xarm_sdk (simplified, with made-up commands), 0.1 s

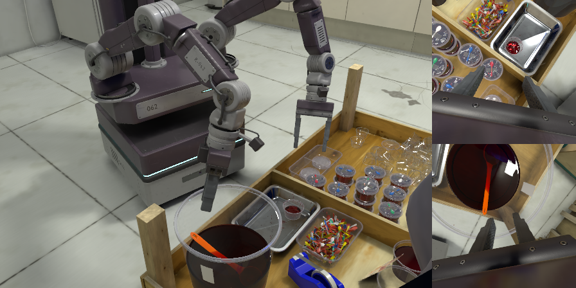R 534 -162 281, 5 -33 -94, 82 -53 23, 36. L 426 291 203, 29 -34 -89, -77 -64 0, 77. Camera 1148 -514 903, -71 44 -55, 55 84 -3
right.set_servo_cartesian([534.5, -162.1, 280.7, 166.2, 14.1, 53.7])
right.set_gripper_position(279)
left.set_servo_cartesian([425.8, 290.8, 202.7, -179.8, -26.7, -50.3])
left.set_gripper_position(594)

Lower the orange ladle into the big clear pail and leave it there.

right.set_servo_cartesian([534.3, -162.6, 299.5, 166.4, 14.3, 53.6])
left.set_servo_cartesian([425.8, 290.8, 202.8, -179.8, -26.7, -50.3])
